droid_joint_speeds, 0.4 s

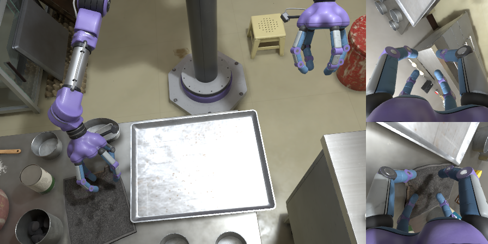R joints 41 26 37 62 -63 17, 795 -533 40, 57 15 -81, 73 -54 41, 83, tips 0 -50 179, 52 0 179, 0 52 179, -53 2 179. L joints 21 -2 109 42 -105 37, 713 202 285, 68 -18 -71, -73 -10 -68, 70, tips 0 44 179, 44 0 179, 0 -45 179, -45 0 179. Camera 1230 -235 1094, -48 1 -88, 20 97 -10

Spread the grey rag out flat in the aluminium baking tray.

[-0.04, 0.01, 0.05, 0.01, 0.00, 0.01, 0.66, 0.000, 0.020, -0.002, -0.015, 0.000, 0.000, 0.000, -0.015, 0.000, 0.018, 0.001, -0.001, 0.00, 0.00, 0.00, 0.00, 0.00, 0.00, 0.64, 0.000, 0.000, 0.000, 0.000, 0.000, 0.000, 0.000, 0.000, 0.000, 0.000, 0.000, 0.000]
